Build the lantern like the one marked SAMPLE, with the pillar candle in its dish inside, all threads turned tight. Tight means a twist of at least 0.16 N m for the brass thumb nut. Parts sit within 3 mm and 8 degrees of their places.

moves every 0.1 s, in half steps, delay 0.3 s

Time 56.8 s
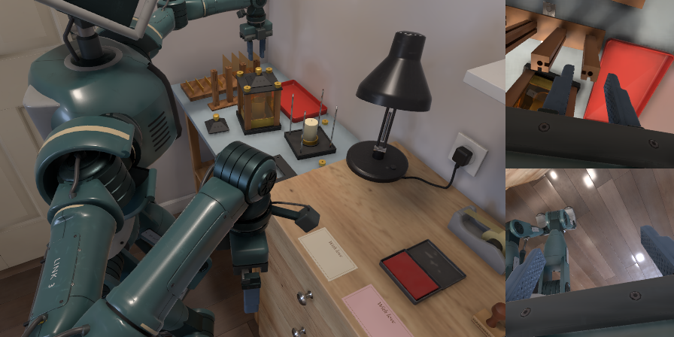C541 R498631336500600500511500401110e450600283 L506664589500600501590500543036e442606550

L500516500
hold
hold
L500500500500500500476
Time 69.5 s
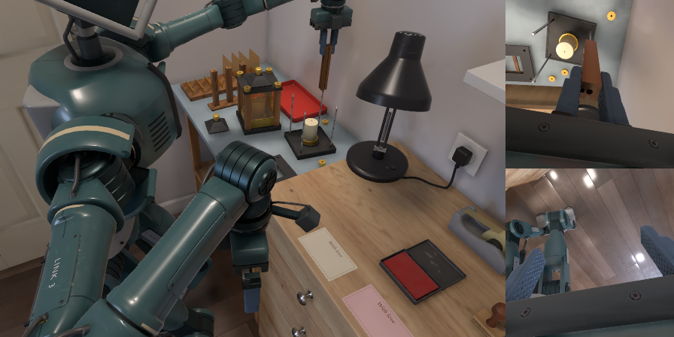C541 R498631336500600500511500401110e450600283 L559627527500600499596500526019e486594524

L508502495
L504502498
L496504502
hold
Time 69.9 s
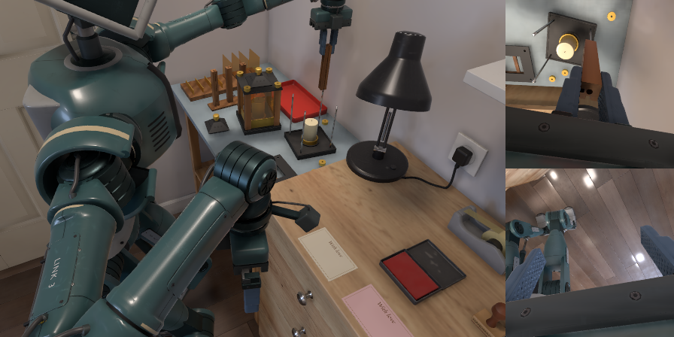C541 R498631336500600500511500401110e450600283 L559627527500600500596500526019e487594522

hold
L499504502499500502500
hold
hold
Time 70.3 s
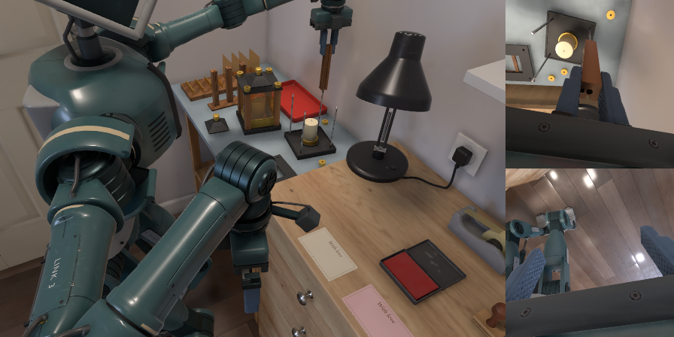C541 R498631336500600500511500401110e450600283 L559627527501600499596499526019e487594523

L497502498
L496500495
L498500499
L502502504
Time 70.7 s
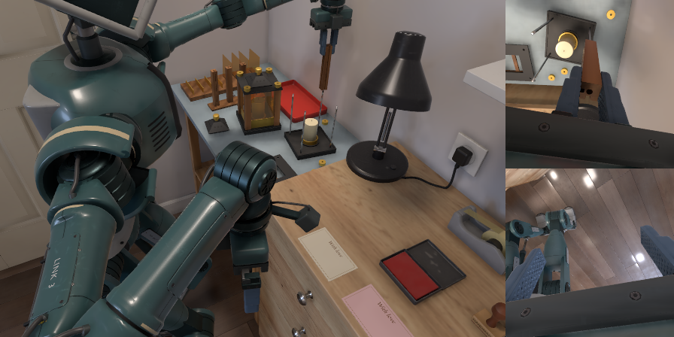C541 R498631336500600500511500401110e450600283 L559627527501600499596499526019e487594523

L505502508
L505502508
L502502504
L499504497
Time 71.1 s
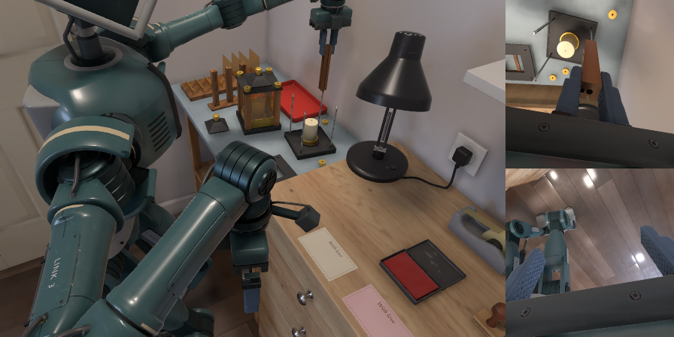C541 R498631336500600500511500401110e450600283 L559627527500600498596500526019e487594523

L498504496
hold
hold
L505502496
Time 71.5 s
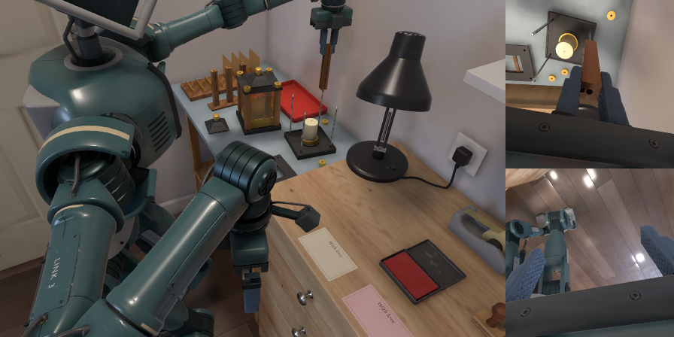C541 R498631336500600500511500401110e450600283 L559627528501600499596500526019e487594523

L507500493
L503500495
L495502504
L489502510
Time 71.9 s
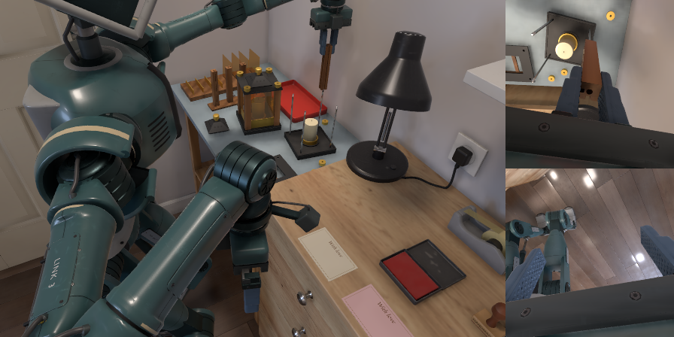C541 R498631336500600500511500401110e450600283 L559627527500600499596500526019e488594522

L488500507
L496502502
L504502498
L508502495
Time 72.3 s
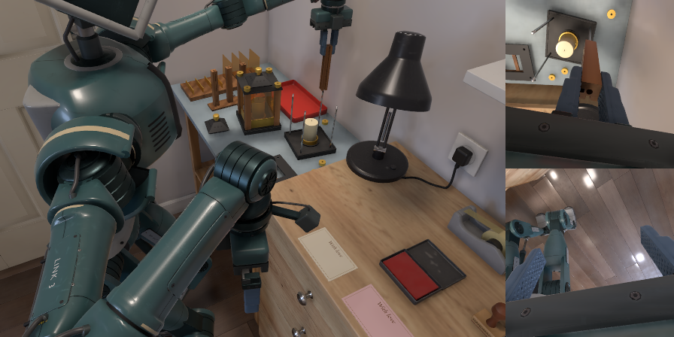C541 R498631336500600500511500401110e450600283 L559628527501600498597499526019e486595524

hold
hold
hold
L504502505
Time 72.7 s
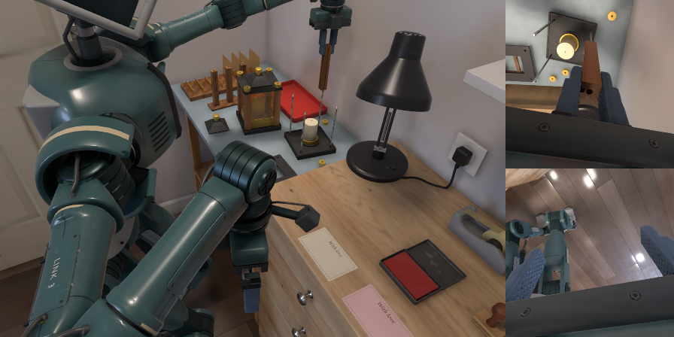C541 R498631336500600500511500401110e450600283 L559627527500600499596500526019e487594523

L506500506
L503502502
L497502493
L493502488
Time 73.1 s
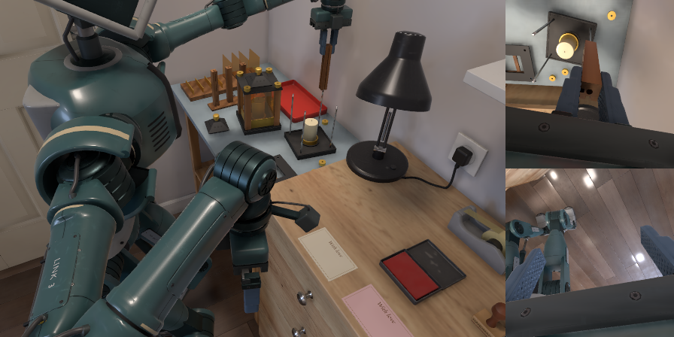C541 R498631336500600500511500401110e450600283 L559627528500600498596500526019e487594522

L494502491
L498502499
L502502504
L502502504
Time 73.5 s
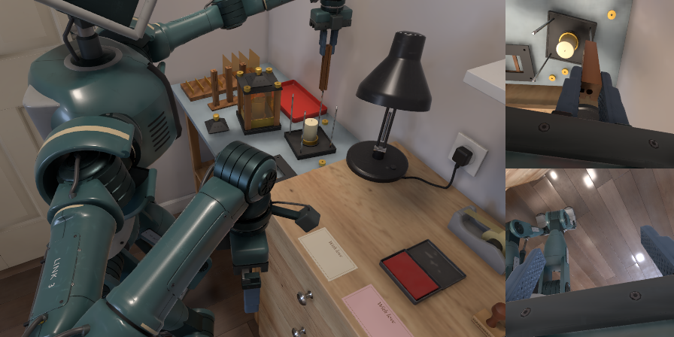C541 R498631336500600500511500401110e450600283 L559628527501600499596499526019e486595524

L501502503
hold
hold
L500502500
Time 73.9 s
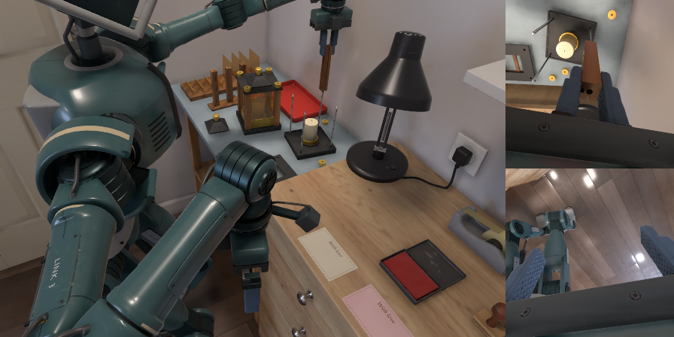C541 R498631336500600500511500401110e450600283 L559628527501600498597500526019e487595523

L500506500502500501500
L500508500
L499510502
L499510502
L499510502
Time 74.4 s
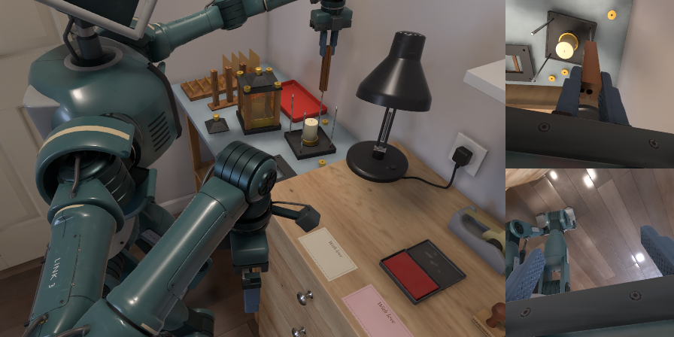C541 R498631336500600500511500401110e450600283 L559629527500600499597500526019e487595523

L499508502
hold
hold
hold
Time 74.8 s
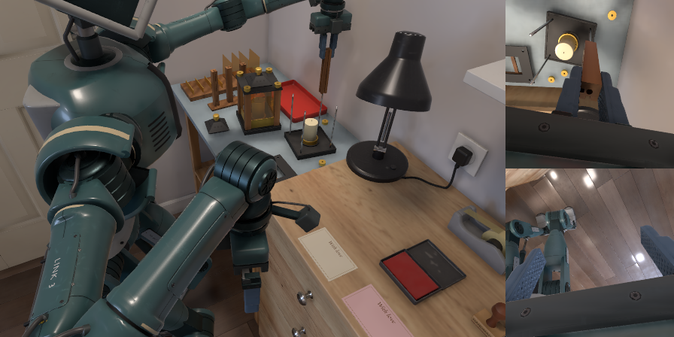C541 R498631336500600500511500401110e450600283 L559631527501600499597500526019e486596524

L500510500
L500524500
L499546502
L499562502
L499572502
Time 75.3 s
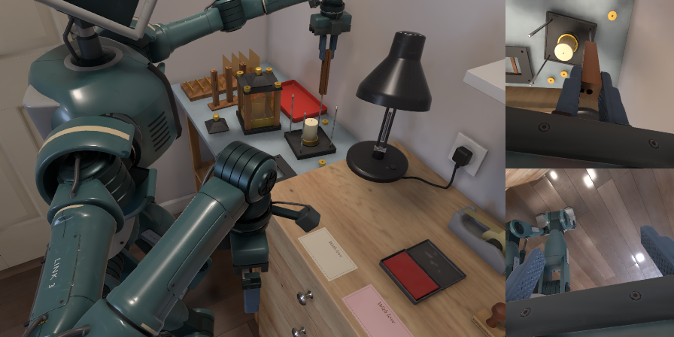C541 R498631336500600500511500401110e450600283 L559633527501600499597500526019e486598524

L498588503e491534511
L497588505498498503500
L497584505
L497578505
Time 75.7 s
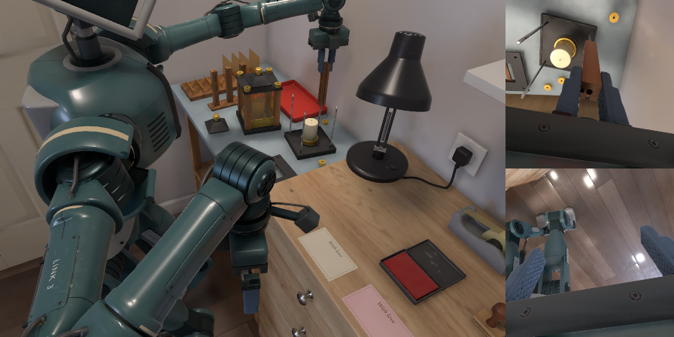C541 R498631336500600500511500401110e450600283 L559646526501600500597499525019e485604526

L497570505
L495552504
L494538506
L496524507
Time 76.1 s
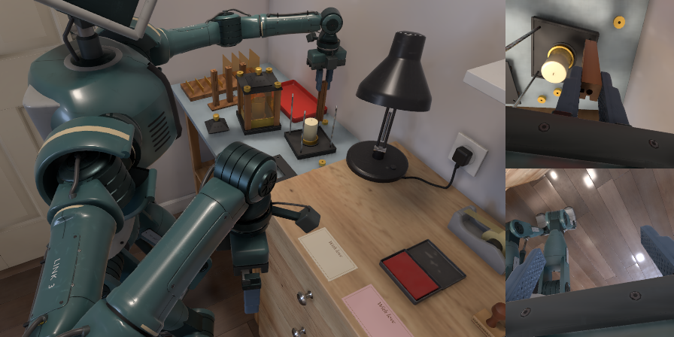C541 R498631336500600500511500401110e450600283 L559660526500600499597500526019e484609526

L496518509500500500500
hold
L496506509
hold
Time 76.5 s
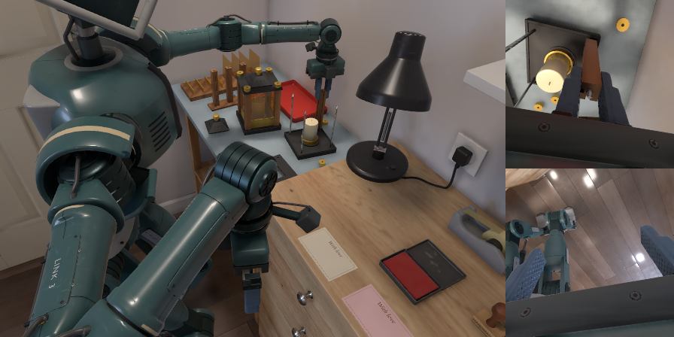C541 R498631336500600500511500401110e450600283 L559666526500600499597500526019e484613526

hold
L494502506499492502500
L492498505498490503500
L493498503498502503500
L493498503499516502500
L495502504499510502500
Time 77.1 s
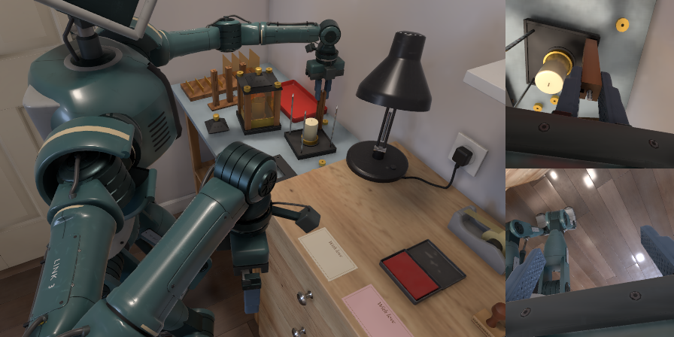C541 R498631336500600500511500401110e450600283 L559666526501600499596500528019e484613526

L494504506499496502500
L496504507502492501500
hold
L497504508
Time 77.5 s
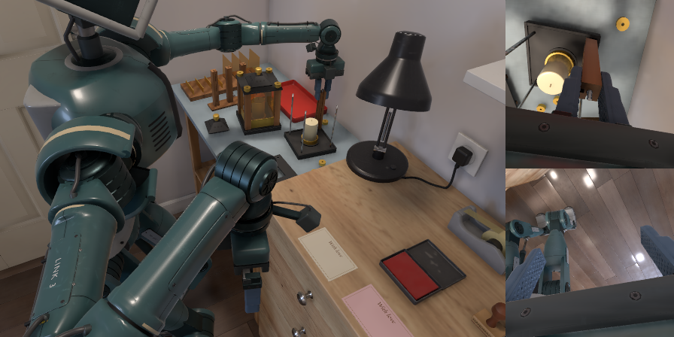C541 R498631336500600500511500401110e450600283 L559666526500600498597500523019e484613525

hold
hold
L500500500500500500500
hold
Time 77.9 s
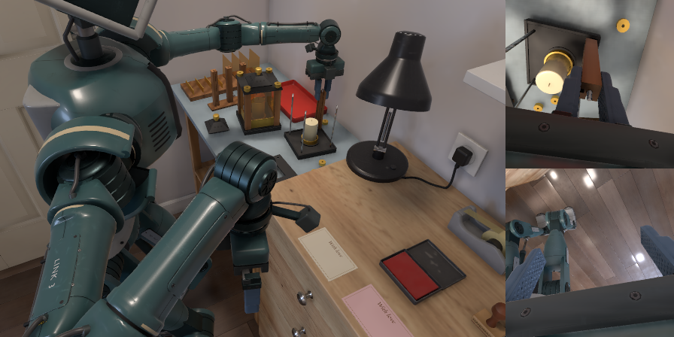C541 R498631336500600500511500401110e450600283 L559667526500600499597500526019e484613525

hold
hold
L499500502500500500513
hold
hold
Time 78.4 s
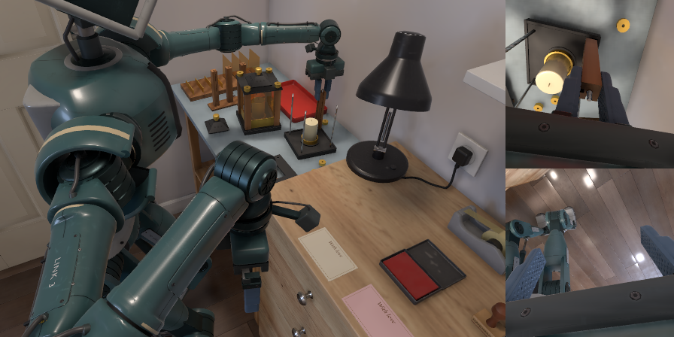C541 R498631336500600500511500401110e450600283 L559667526500600499597500526019e484613525

hold
hold
hold
L501488503
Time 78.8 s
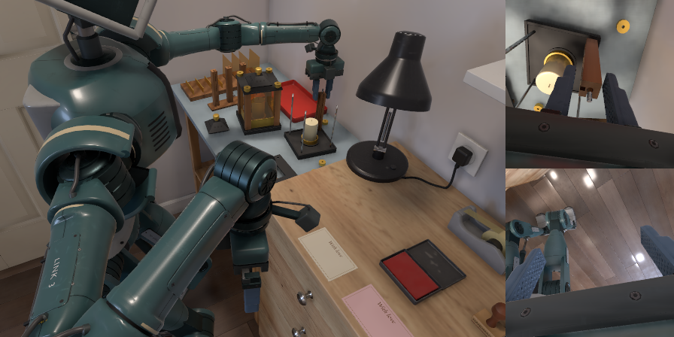C541 R498631336500600500511500401110e450600283 L559667527500600498597500526032e484613525

L498474506
L497452505
L495436504501500498504
L483442515501498498500
L466458530500496500500
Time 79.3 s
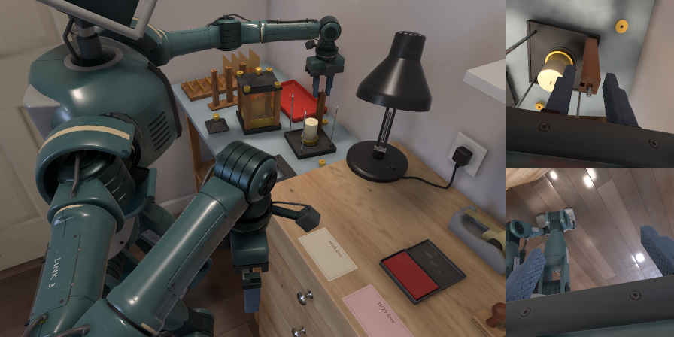C541 R498631336500600500511500401110e450600283 L559662527500600498597500526032e484611526

L443480551501494503500
L431492562502494501500
L422500568500494500500
L419500569500494500500e420492553
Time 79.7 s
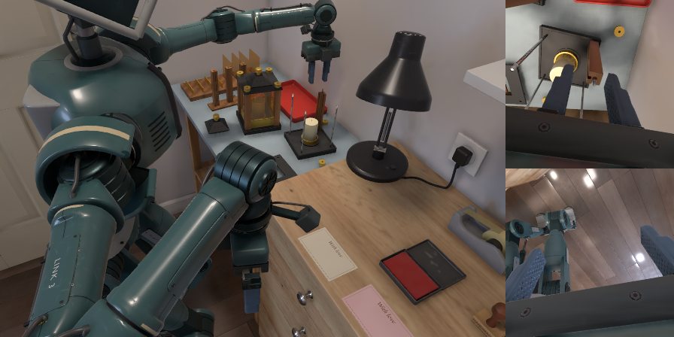C541 R498631336500600500511500401110e450600283 L552652533500600499596500528036e477608533

L418500571500494500500e414490547
L418498571500494500500
L418500571500492500500
L420502572502492501500
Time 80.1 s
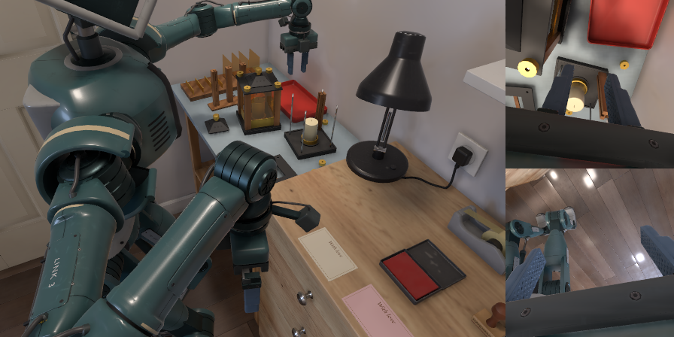C541 R498631336500600500511500401110e450600283 L535652547501600500595499533036e460607544

L421504570502494501500
L421506570499494502500
L421508570500492500500
L421512570502492501500
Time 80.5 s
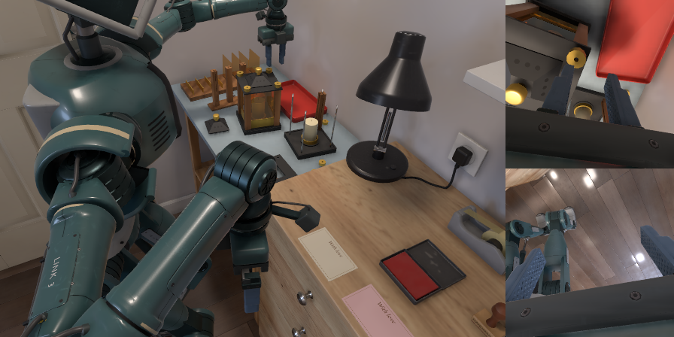C541 R498631336500600500511500401110e450600283 L518653562501600500593499537036e444606549

L424512565502494501500
L433510559500494500500
L450508544500496500500
L467506529
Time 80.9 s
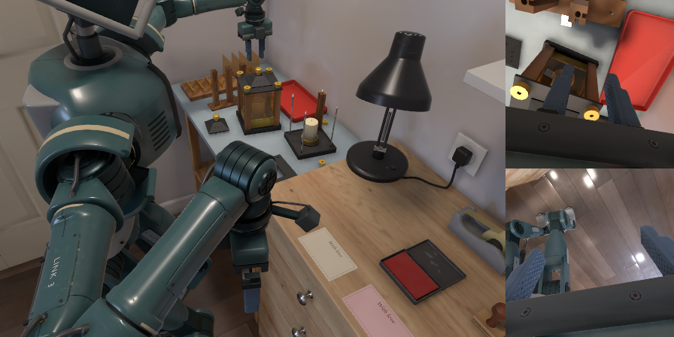C541 R498631336500600500511500401110e450600283 L501655576500600500591500542036e430603551

L484502513
hold
hold
L501512498
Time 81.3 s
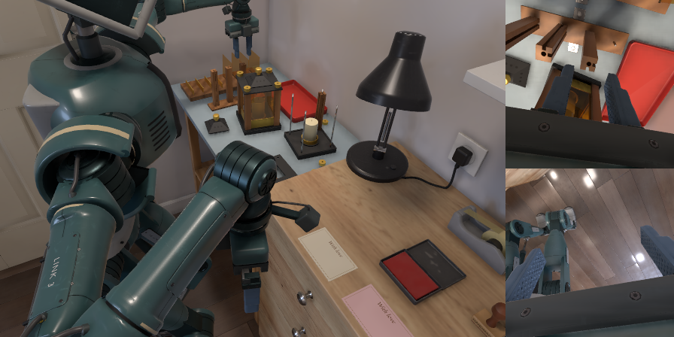C541 R498631336500600500511500401110e450600283 L493656583500600500590500544036e425602551

L501526498
L501536498
L503540499
L500540500
L500538500
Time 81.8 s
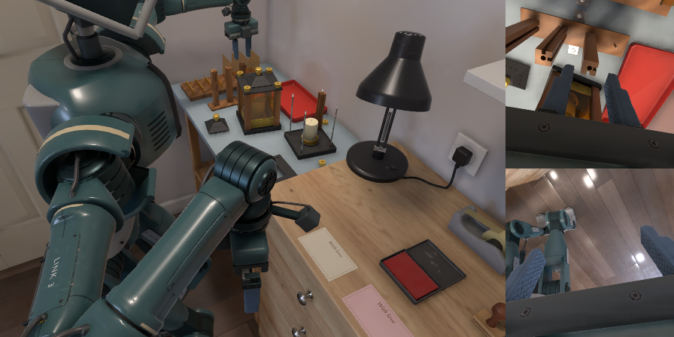C541 R498631336500600500511500401110e450600283 L493660583500600500590500544036e425602551

L500534500
L500528500
L500516500
hold
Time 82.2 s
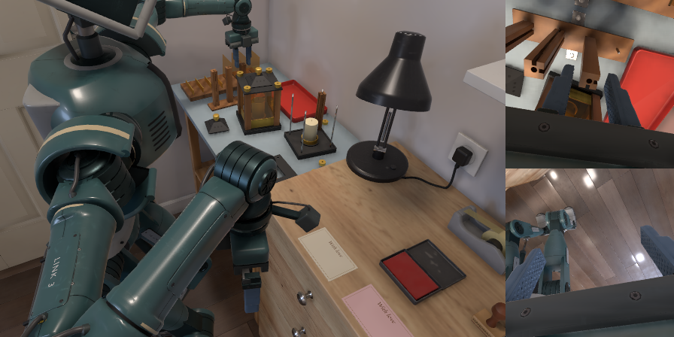C541 R498631336500600500511500401110e450600283 L493667583500600500590500543036e426603551

hold
L499498502500500500476
hold
L500500500
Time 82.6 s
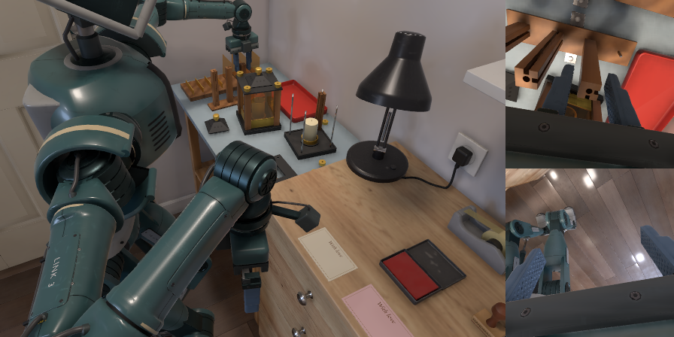C541 R498631336500600500511500401110e450600283 L494671583500600500590500543036e426603551

hold
hold
hold
hold
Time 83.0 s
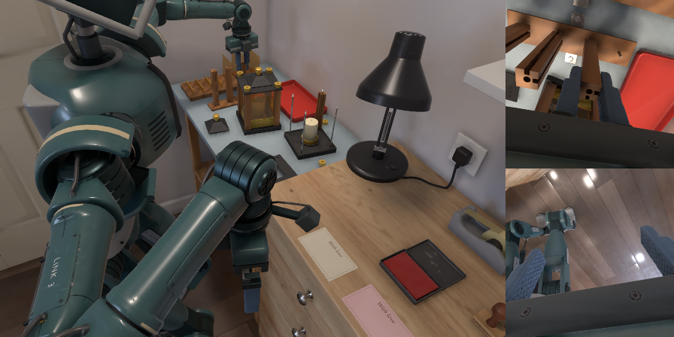C541 R498631336500600500511500401110e450600283 L493671583500600500590500543019e426603551

L500500500500500500490
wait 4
L500488500
L500470500
L501440498
L504418493500502500500
L514406478
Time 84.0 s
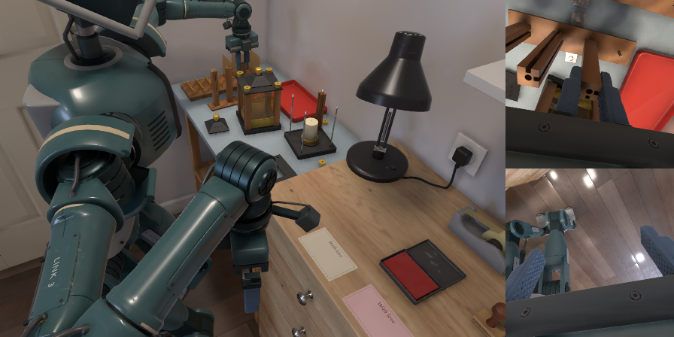C541 R498631336500600500511500401110e450600283 L494668583500600500590500543019e426603551

L522404462500504500500
L529408452500504500500
L532410447499506502500
L536414445
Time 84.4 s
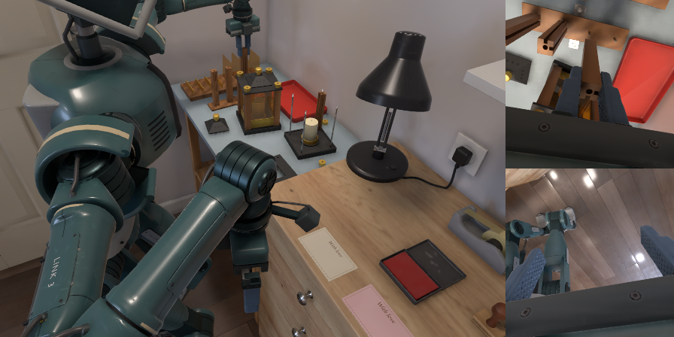C541 R498631336500600500511500401110e450600283 L496649578500600500591500542019e426602551

Re500502500 L536416445500504500500e548494496
L535426446500504500500e546490492
L533438445500506500500e546484492
Re500500500 L539450440499506502500e543472492
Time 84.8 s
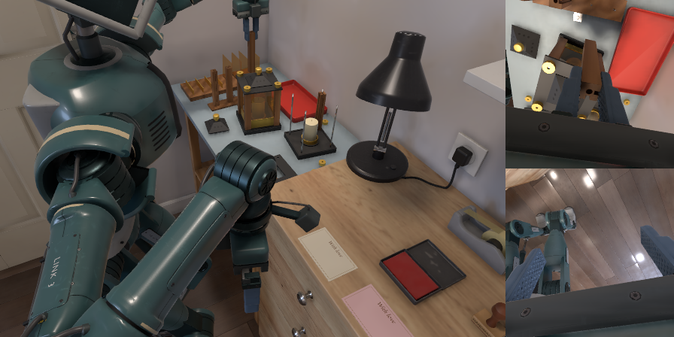C541 R498631336500600500511500401110e450600283 L504631567500600500592500539019e435602551

L547456428499506502500e544464488
L552468417500506500500e545468486
L556492410498508499500
L558512411498506499500
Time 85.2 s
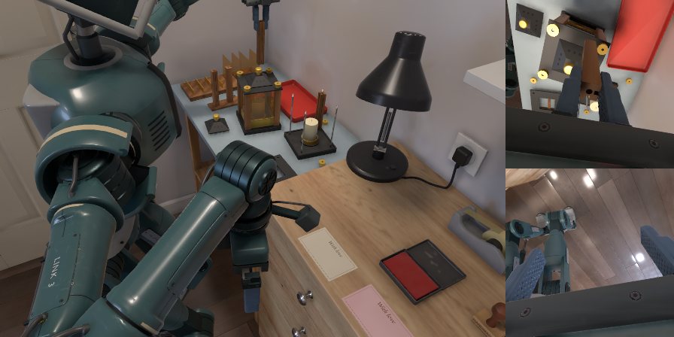C541 R498631336500600500511500401110e450600283 L512619555500600500593500536019e444596549

L559522410498506499500
L556524410500508500500
L553524415500508500500
L546520430
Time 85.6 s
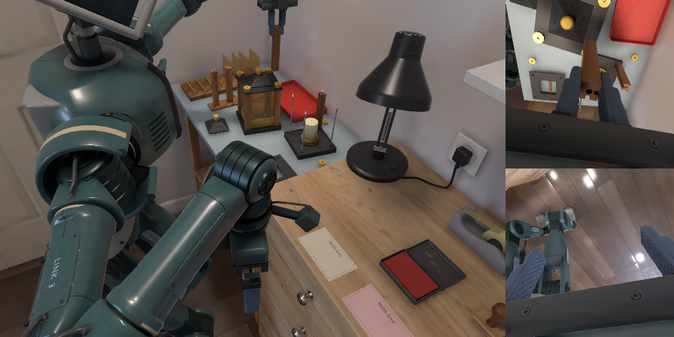C541 R498631336500600500511500401110e450600283 L524620536500600500595500531019e455594546

L532514451498504499500
L518508473
hold
L501500498
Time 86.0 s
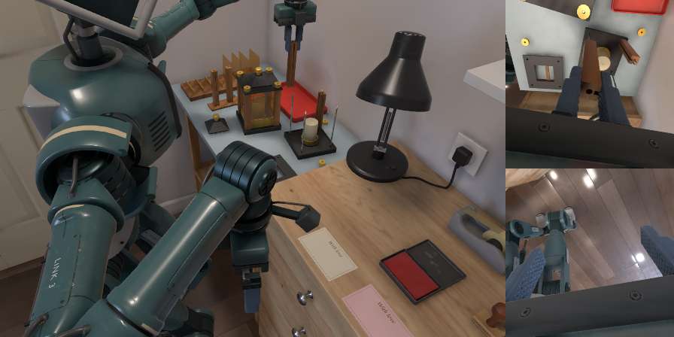C541 R498631336500600500511500401110e450600283 L534624522500600501596500527019e466595541

hold
hold
L498502499
L498506499499500502500
L498510499497498501500
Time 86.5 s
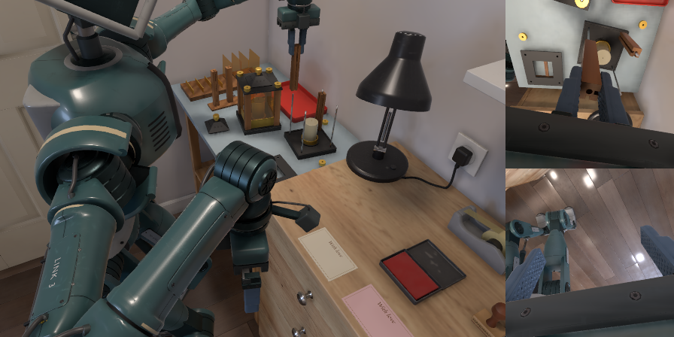C541 R498631336500600500511500401110e450600283 L535625520500600500596500527019e466595540

L499512497
L500512500e496498502
L500512500
L500510500
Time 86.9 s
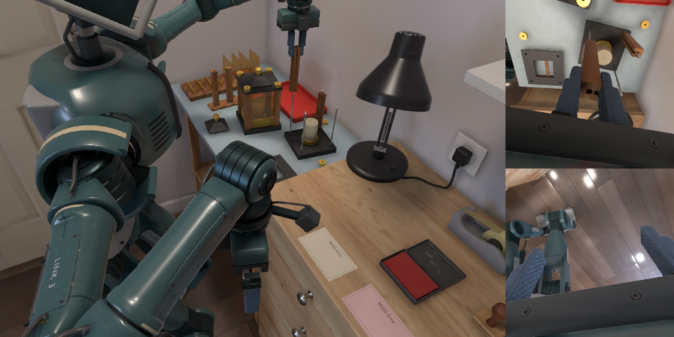C541 R498631336500600500511500401110e450600283 L534626520500600499596500528019e466596541

L500510500
L500512500
L500512500
L500512500
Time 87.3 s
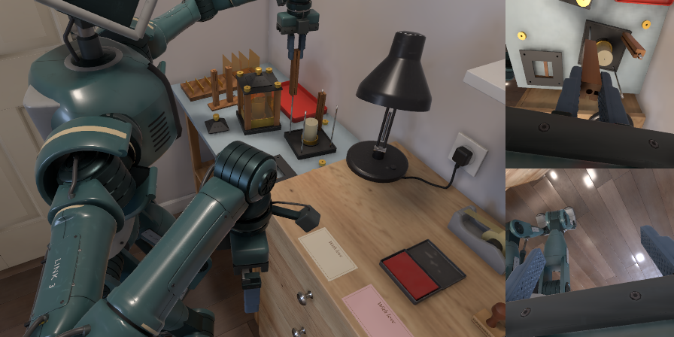C541 R498631336500600500511500401110e451600283 L534629520500600499596500528019e465596541

hold
hold
L500514500
L500528500
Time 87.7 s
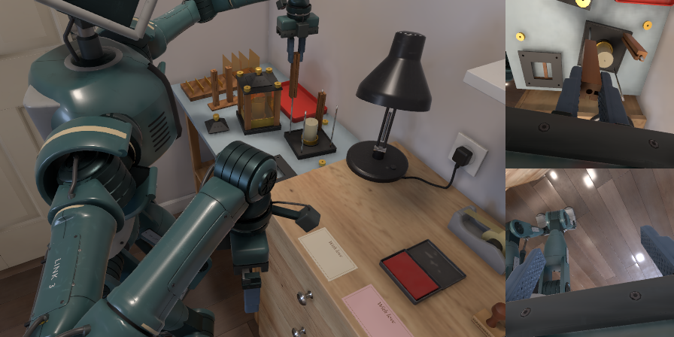C541 R498631336500600500511500401110e451600283 L534631520500600499596500527019e465597541

L500554500
L502584501
L502596504500500500500
L499576502
L500572500
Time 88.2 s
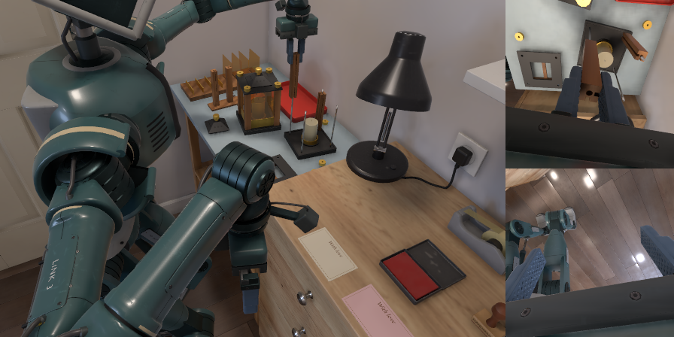C541 R497631336500600500511500401110e450600283 L534637519501600499596500527020e464600542

L502578501e491518503
L501576503498500499500
L501566503
L501550503
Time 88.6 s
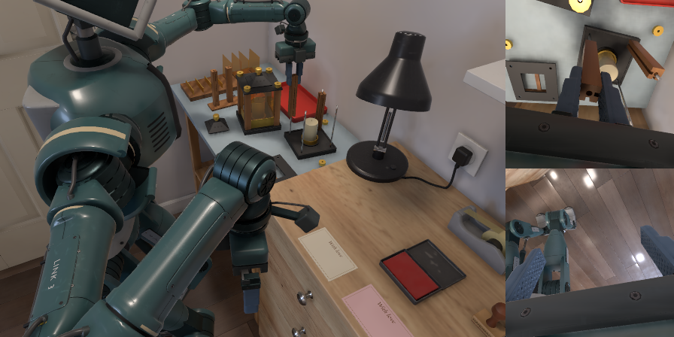C541 R498631336500600500511500401110e450600283 L534653519501600499596499527019e463605543

L499534504
L499522504500498500500
L498514506501498503500
hold
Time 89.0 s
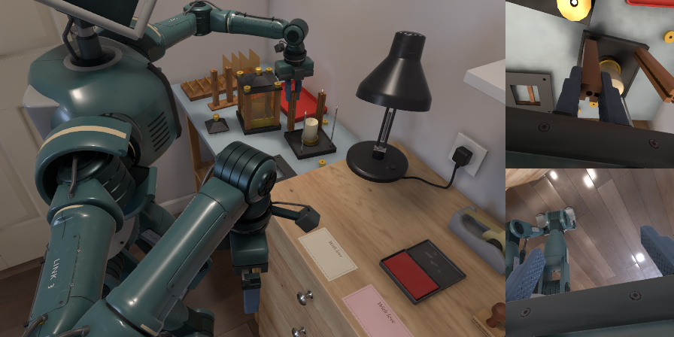C541 R498631336500600500511500401110e450600283 L534665519501600499596499527019e462608543

hold
hold
L500500500500500500500
hold
